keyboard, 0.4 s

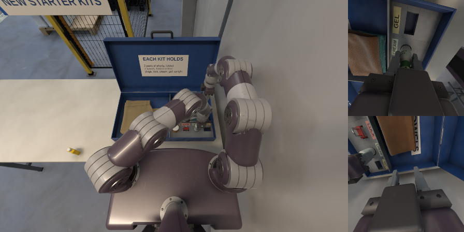R 206 747 536, 0 100 -1, 0 1 100, 42. L 164 860 377, 0 100 1, 0 1 -100, 33. Base. Head 0 62. Camera 1753, 0 88 47, 100 0 0

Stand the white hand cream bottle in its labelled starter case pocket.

L> f4 x5
